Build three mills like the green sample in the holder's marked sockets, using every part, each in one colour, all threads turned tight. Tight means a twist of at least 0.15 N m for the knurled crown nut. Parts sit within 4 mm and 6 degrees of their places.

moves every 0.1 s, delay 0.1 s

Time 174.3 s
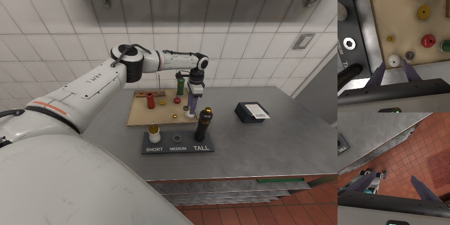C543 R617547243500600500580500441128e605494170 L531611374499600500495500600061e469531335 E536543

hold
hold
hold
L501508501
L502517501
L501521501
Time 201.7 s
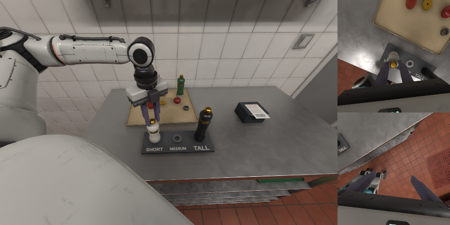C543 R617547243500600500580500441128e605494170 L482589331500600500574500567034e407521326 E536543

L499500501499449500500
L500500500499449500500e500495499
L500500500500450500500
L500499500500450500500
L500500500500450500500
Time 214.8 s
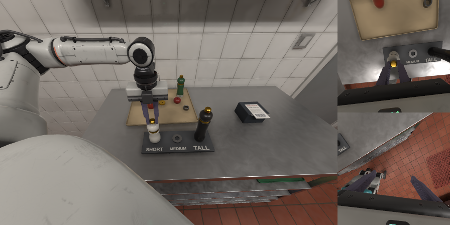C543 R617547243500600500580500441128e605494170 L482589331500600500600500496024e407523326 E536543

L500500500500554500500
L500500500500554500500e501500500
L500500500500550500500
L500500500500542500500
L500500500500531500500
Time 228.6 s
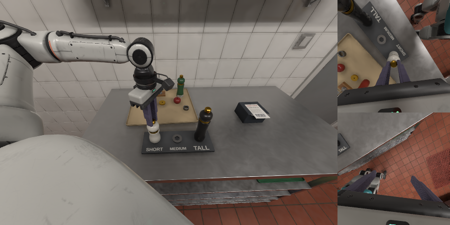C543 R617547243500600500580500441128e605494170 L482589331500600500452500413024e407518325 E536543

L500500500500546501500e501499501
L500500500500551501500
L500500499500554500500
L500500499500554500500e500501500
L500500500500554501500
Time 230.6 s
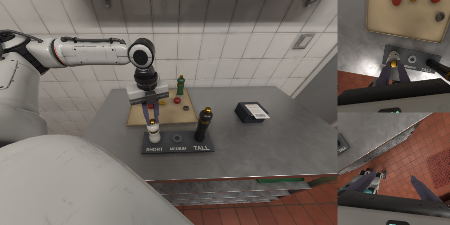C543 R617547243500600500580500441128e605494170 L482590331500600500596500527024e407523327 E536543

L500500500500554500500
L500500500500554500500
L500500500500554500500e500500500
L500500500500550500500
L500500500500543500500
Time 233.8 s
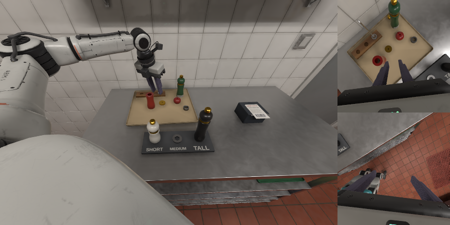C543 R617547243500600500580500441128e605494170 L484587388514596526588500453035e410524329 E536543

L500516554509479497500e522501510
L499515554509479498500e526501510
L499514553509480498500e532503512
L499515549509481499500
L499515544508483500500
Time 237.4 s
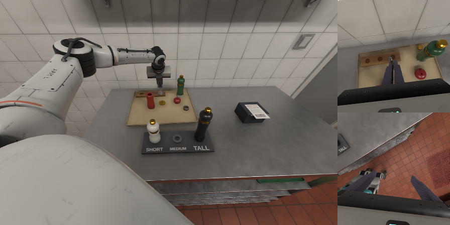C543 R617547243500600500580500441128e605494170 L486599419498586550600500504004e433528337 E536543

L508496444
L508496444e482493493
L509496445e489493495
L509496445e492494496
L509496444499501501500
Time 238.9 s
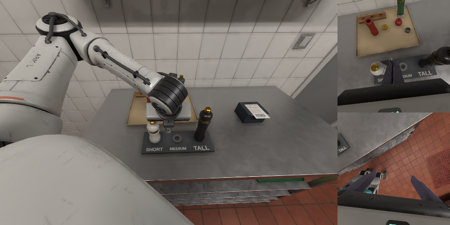C543 R617547243500600500580500441128e605494170 L499591331500586551600500500004e435515335 E536543

L502507489
L501503497
L500500500499500500500
L500500500
hold
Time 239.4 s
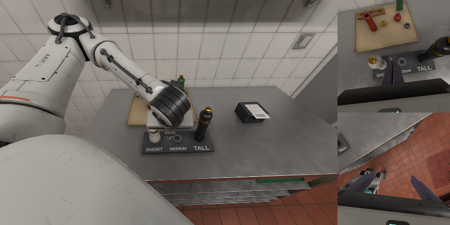C543 R617547243500600500580500441128e605494170 L499594327500587550600500500004e441515335 E536543

hold
hold
L506501503
L511502507
L514504509
L514506508
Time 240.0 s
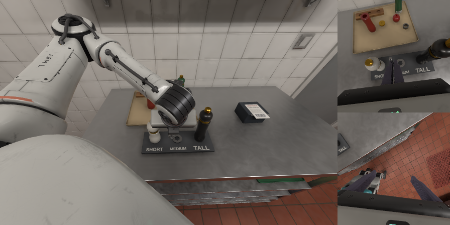C543 R617547243500600500580500441128e605494170 L503595329500587550600500501004e442515336 E536543

L513509508
L512512507
L509514505
L506515503
L503511502
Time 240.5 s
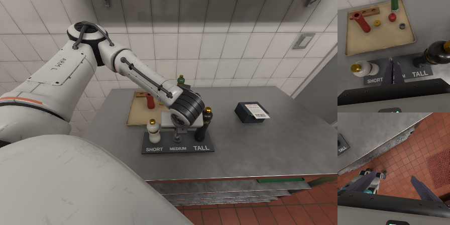C543 R617547243500600500580500441128e605494170 L509601332500587550600500501004e448519337 E536543

L501506501
L500505499
L500506499
L500506500
L500505500
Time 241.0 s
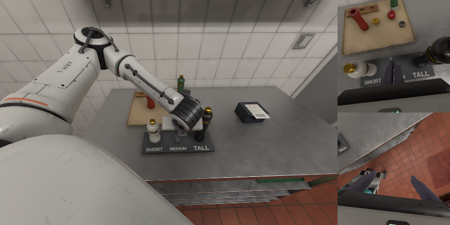C543 R617547243500600500580500441128e605494170 L509605332500587550600500500004e450521337 E536543

L500503500
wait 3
L500501500500500500540
L500501500500500500540
L500501500500500500540
L500501500500500500540
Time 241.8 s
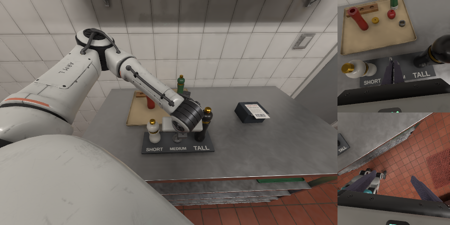C543 R617547243500600500580500441128e605494170 L509606333500586550600500500006e450522337 E536543

L500501500500500500534
hold
hold
hold
L500494500
L500485500e496487498
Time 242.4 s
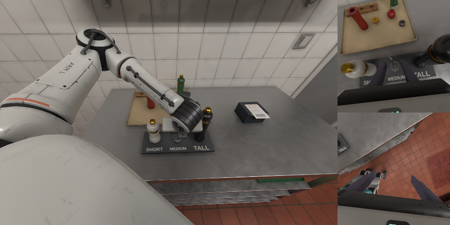C543 R617547243500600500580500441128e605494170 L509606332500587550600500500051e450522337 E536543

L500473501
L501460503
L503459512499499500500
L507468528498499500500
L511486540498499500500
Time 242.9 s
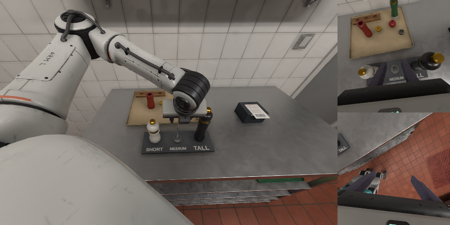C543 R617547243500600500580500441128e605494170 L511589337500587549600500501051e446514335 E536543

L513504545498499500500
L514516547498499500500
L514520547498499500500e507513504
L514522547498499500500e511511503
L514522547498500500500
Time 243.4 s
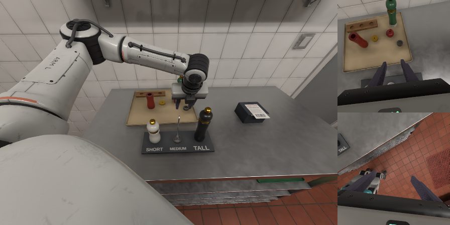C543 R617547243500600500580500441128e605494170 L518593361498590544600501503051e445518336 E536543

L514522547498500499500
L514522547498499499500
L513522545
L513521542499500499500
L510520533499500499500
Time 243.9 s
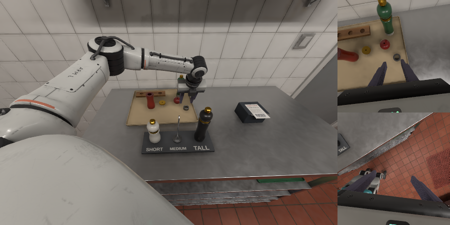C543 R617547243500600500580500441128e605494170 L525604386497592540600501505051e455526338 E536543

L506518520
L503513508
L502506502
Le502498500
hold
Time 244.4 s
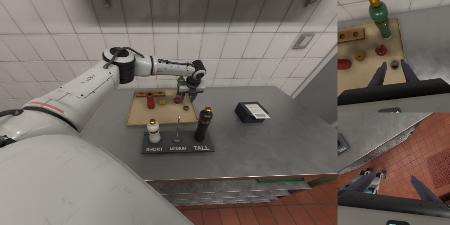C543 R617547243500600500580500441128e605494170 L528611394498592539600500505051e462533337 E536543

hold
hold
hold
L500508500
L500517500
L500521500
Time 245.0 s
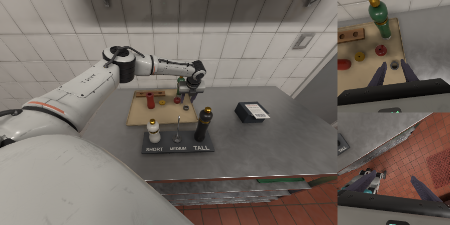C543 R617547243500600500580500441128e605494170 L528612394498592539600500505051e463533337 E536543

L500520500
L500516499500500500500
L500512499
L500506500
L500502500
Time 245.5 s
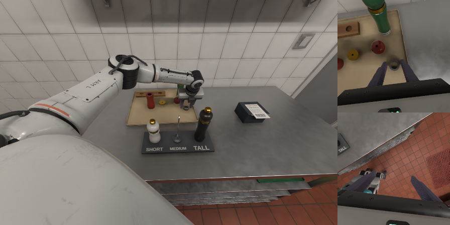C543 R617547243500600500580500441128e605494170 L528622394498592539600500505051e464538337 E536543

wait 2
L500500500500500500460
L500500500500500500460
L500500500500500500460
hold
L500500500500500500460
L500500500500500500490
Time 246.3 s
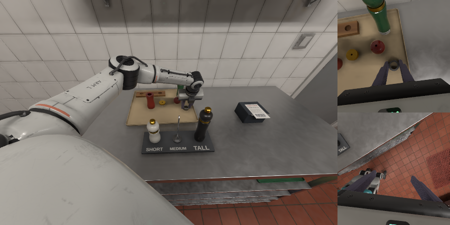C543 R617547243500600500580500441128e605494170 L528622394498592539600500505037e464538337 E536543

L500495500500500500490
L500485500500500500490
L500473497e496483501
L498462491e491475501
L494460481
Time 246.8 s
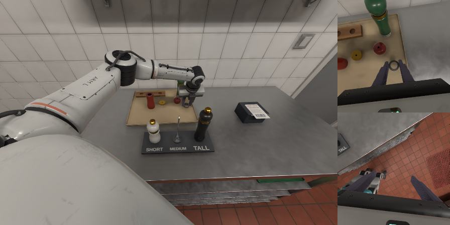C543 R617548243500600500580500441128e605494170 L528614393498592539600500505037e463535337 E536543

L490465469
L488469461
L487472458
L487474457
L487474457e484482496
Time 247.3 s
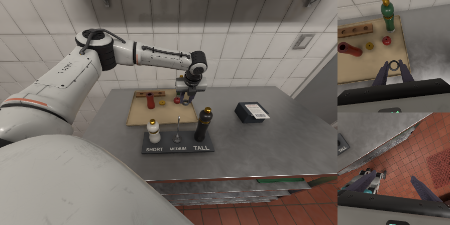C543 R617547243500600500580500441128e605494170 L522596374499592540600499505037e450522337 E536543

L487474457e486481495
L487474456
L487474456
L487474456
L488475458
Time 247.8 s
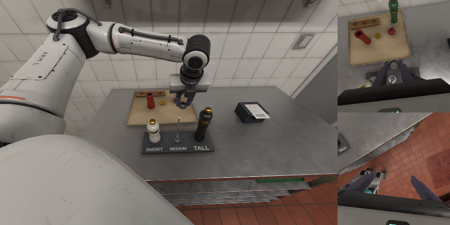C543 R617547243500600500580500441128e605494170 L514581350499592540600499505037e442513335 E536543

L489477460e498484494
L491485467e499486495
L494496478
L497502489
L499502496
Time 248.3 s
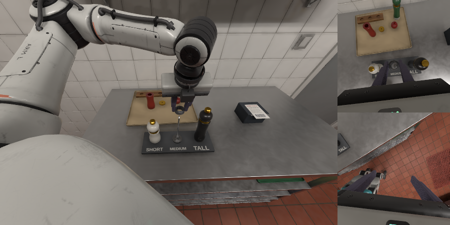C543 R617548243500600500580500441128e605494170 L509574334498592540600500505037e440507333 E536543

hold
hold
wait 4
L500503500
L500508500
L500514499
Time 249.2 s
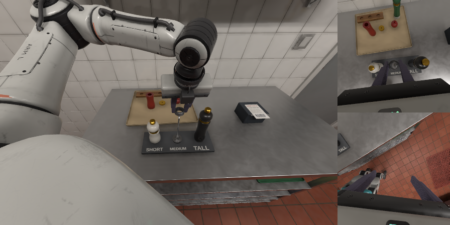C543 R617548243500600500580500441128e605494170 L509575333498592539600500505037e440507333 E536543

L500520499
L500530500
L500538500
L500542500e507516505
L500543500
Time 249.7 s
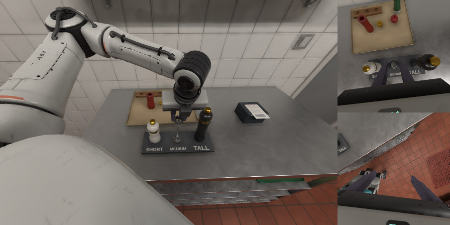C543 R617548243500600500580500441128e605494170 L509588333498592539600500505037e442514335 E536543

L500541500
L500537499
L500528500
L500519500
L500514500
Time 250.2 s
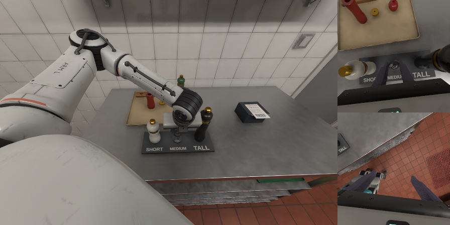C543 R617547243500600500580500441128e605494170 L509609333498592539600500505037e446523337 E536543

L500513500
L500512500
L500510499
L500505500
hold
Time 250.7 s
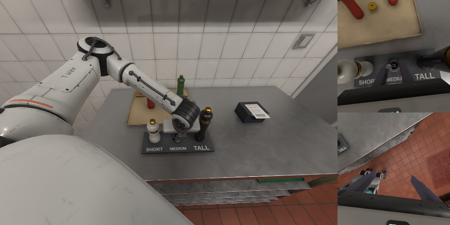C543 R617547243500600500580500441128e605494170 L509616333498592539600500505037e448527338 E536543

L500501500499500500500
hold
L500501500500500500526
hold
hold
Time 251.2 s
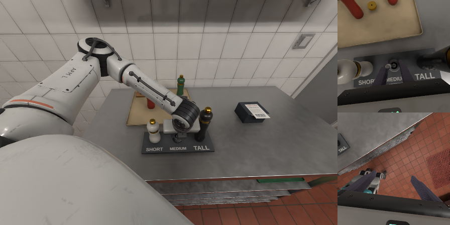C543 R617547243500600500580500441128e605494170 L509616333498592539600500505037e448527338 E536543

hold
hold
L500501500
L500499500
L500490500
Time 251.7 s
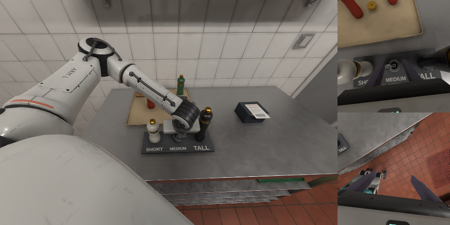C543 R617547243500600500580500441128e605494170 L509617333498592539600500505063e448527338 E536543

L500480500e497486498
L500468500
L500458500
L498452503
L495452508
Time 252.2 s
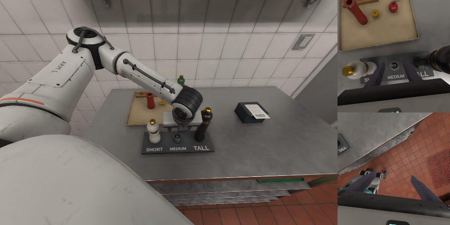C543 R617548243500600500580500441128e605494170 L509603333498592539600500505063e445520337 E536543

L489459518
L482470530
L477485538e465500493
L475497542
L474504544
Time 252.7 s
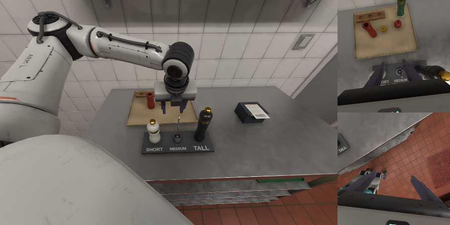C543 R617547243500600500580500441128e605494170 L502584345498592539600500505063e430515334 E536543

L473507544
L473507544
L474506543
L474506543
L474506543e488505495
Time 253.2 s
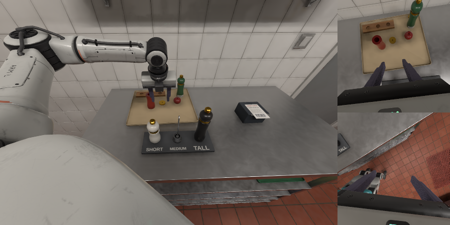C543 R617547243500600500580500441128e605494170 L488587370498592539600500505063e415522331 E536543

L474506543
L475505543
L476507540
L479508535
L486509524
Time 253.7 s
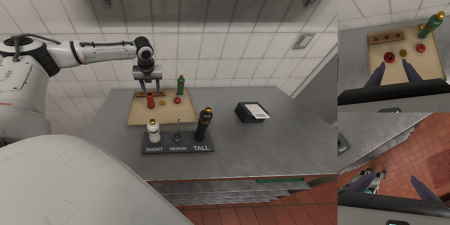C543 R617547243500600500580500441128e605494170 L474591393498592539600500505063e410525329 E536543

L493510513
L498506505
hold
hold
hold
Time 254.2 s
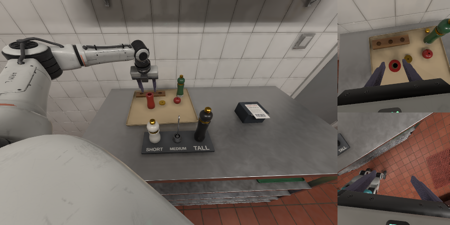C543 R617547243500600500580500441128e605494170 L469594401498592539600500505063e411527329 E536543

hold
L500508499
L501516499
L500519500
L500518500
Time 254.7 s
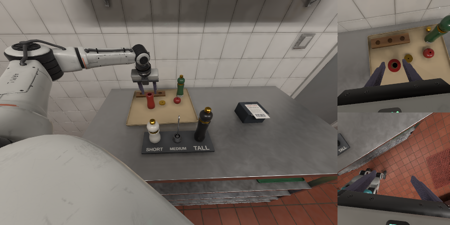C543 R617547243500600500580500441128e605494170 L470599400498592539600500505063e411528330 E536543

L500515500e503501502
L500511499
L500505500
hold
L500500500
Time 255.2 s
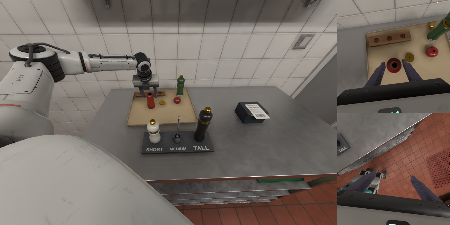C543 R617547243500600500580500441128e605494170 L469605400498592539600500505063e411529330 E536543

hold
L500500500500499500460
L500500500500499500460
L501500500500500500460
hold
L500500500500500500460
L499500500500500500490
